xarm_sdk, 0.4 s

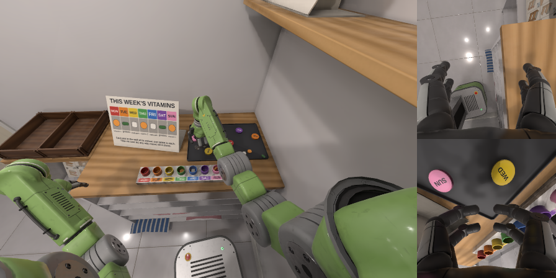R 603 -41 78, -8 17 -98, -91 -41 0, 22, tips 18 -19 130, 18 19 131, -18 19 130, -18 -19 130. L 383 503 113, 8 27 -96, 96 -29 0, 126, tips 18 74 147, 18 -74 147, -18 -74 147, -18 74 147. Base. Camera 110 -13 699, 64 -12 -76, -19 -98 0
right.set_servo_cartesian([603.0, -41.2, 78.3, -179.9, 11.0, -65.8])
right.set_gripper_position(145)
right.move_thumb(18.4, -18.6, 130.2)
right.move_index(18.4, 18.9, 130.7)
right.move_middle(-18.4, 19.2, 130.5)
right.move_ring(-18.4, -18.9, 130.5)
left.set_servo_cartesian([383.4, 503.5, 112.7, 180.0, -16.1, 73.3])
left.set_gripper_position(850)
left.move_thumb(18.4, 74.0, 146.6)
left.move_index(18.4, -74.1, 146.5)
left.move_middle(-18.4, -74.1, 146.5)
left.move_ring(-18.4, 74.1, 146.5)
base.move(0.0, 0.0, 0.0)

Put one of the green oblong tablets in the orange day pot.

right.set_servo_cartesian([619.5, -135.9, 78.1, -179.7, 10.3, -51.5])
right.set_gripper_position(146)
right.move_thumb(18.4, -19.1, 130.1)
right.move_index(18.4, 19.2, 130.8)
right.move_middle(-18.4, 19.4, 130.6)
right.move_ring(-18.4, -18.5, 131.0)
left.set_servo_cartesian([383.2, 503.4, 112.8, 179.9, -16.2, 73.3])
base.move(-0.1, 0.0, 0.0)
